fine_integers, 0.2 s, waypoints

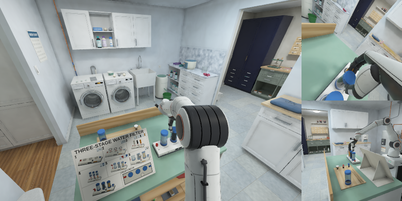R 669 -186 1019, 2 1 -100, 40 -92 0, 49, tips 21 29 177, 34 99 178, 9 99 178, -14 61 79, -31 60 72. Base. Camera 31 137 1644, 86 -18 -48, -20 -98 0
66924,-18595,101937,-30694,-6350,-323,4873,2080,2921,17651,3385,9923,17841,853,9926,17759,-1398,6121,7926,-3115,5953,7232,0,0,0

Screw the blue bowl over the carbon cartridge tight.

66943,-18383,101643,-31320,36,-73,3390,2370,4595,17355,3305,8862,17632,909,9157,17566,-1416,6159,7892,-3062,5950,7237,2,5,1
